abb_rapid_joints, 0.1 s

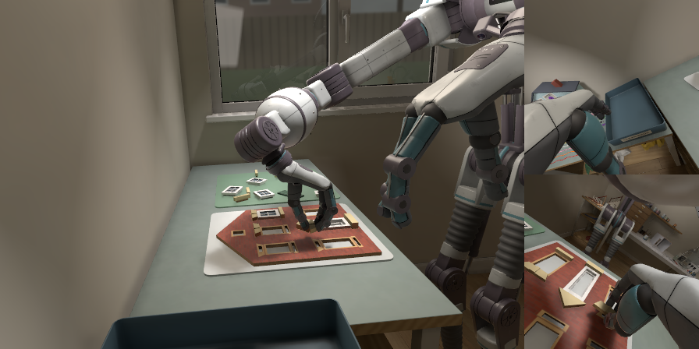R joints 68 9 -78 55 96 -101 -123, 629 35 68, -3 2 -100, -98 20 4, 10, tips 21 43 153, 30 74 154, 6 73 155. L joints 32 58 -15 102 52 -73 19, 673 483 282, 0 0 -100, -100 0 0, 119, tips 21 13 152, 30 -130 154, 6 -130 154. Torso joints 570. Base. Camera 977 780 418, -28 -92 -26, -95 30 -5
T_ROB_R: MoveAbsJ [68.2,9.3,-78.1,54.8,96.1,-101.1,-123.1], vmax, fine, tool0;
T_ROB_R: g_MoveTo 10.5;
T_ROB_R: Set_thumb [21.4,42.7,153.0];
T_ROB_R: Set_index [29.6,74.3,154.3];
T_ROB_R: Set_middle [6.0,72.8,154.6];
T_ROB_L: MoveAbsJ [32.0,58.1,-15.0,102.1,51.8,-73.2,19.1], vmax, fine, tool0;
T_ROB_L: g_MoveTo 119.0;
T_ROB_L: Set_thumb [21.4,13.5,151.9];
T_ROB_L: Set_index [30.0,-129.6,153.6];
T_ROB_L: Set_middle [5.8,-130.1,154.5];
Set_torso [569.8];
Set_base [0.0,0.0,0.0];

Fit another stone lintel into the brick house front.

T_ROB_R: MoveAbsJ [68.4,5.4,-79.8,50.7,94.2,-102.4,-128.1], vmax, fine, tool0;
T_ROB_R: g_MoveTo 0.0;
T_ROB_R: Set_thumb [23.4,58.7,147.7];
T_ROB_R: Set_index [29.9,64.2,151.3];
T_ROB_R: Set_middle [6.3,65.9,151.6];
T_ROB_L: MoveAbsJ [32.0,58.1,-15.0,102.2,51.8,-73.2,19.1], vmax, fine, tool0;
Set_base [0.0,-0.1,0.0];
